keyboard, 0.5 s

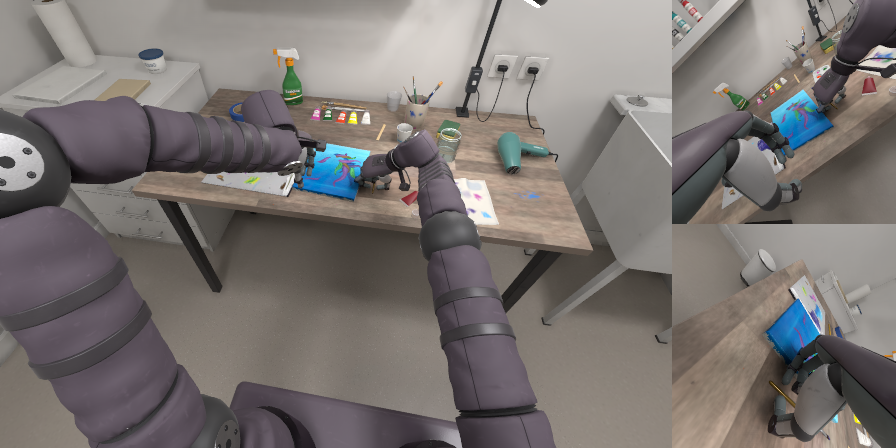R 123 715 765, 7 95 30, -98 0 21, 6, tips 16 26 122, 16 58 123, 7 35 80, -9 32 70, -22 32 63. L -82 525 603, 0 100 0, -21 0 -98, 30, tips 15 -19 140, 24 -64 141, 7 -65 141, -9 -32 70, -23 -32 62. Camera 715, 0 76 65, 100 0 0

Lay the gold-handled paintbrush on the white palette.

R> f4 L> x1
